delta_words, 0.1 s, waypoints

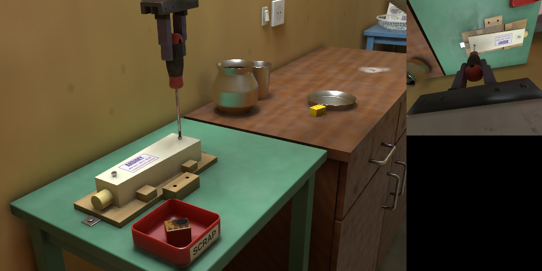R -60 168 802, 1 100 0, -53 0 -85, 31. Base. Camera 1179, -1 39 92, 100 3 0

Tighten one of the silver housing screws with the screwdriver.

R right 3 down 4 away 1 cw 56 close 9
